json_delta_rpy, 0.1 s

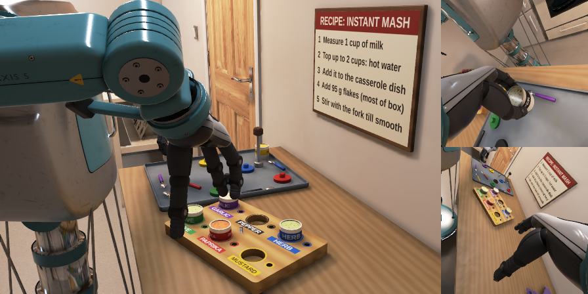R 375 -451 303, 0 0 -100, 50 87 0, 96, tips 15 -12 123, 21 106 124, 4 106 125. L 246 376 117, 0 1 -100, 38 92 1, 43, tips 15 -19 124, 24 -77 125, 6 -76 125. Base. Camera 394 -923 530, 1 95 -31, 100 -2 -5

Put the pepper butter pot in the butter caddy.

{"left": {"position": {"x": 15.1, "y": -22.0, "z": 3.6}, "rotation": {"roll": 0.0, "pitch": -0.1, "yaw": 0.6}, "grip": 0.29}}
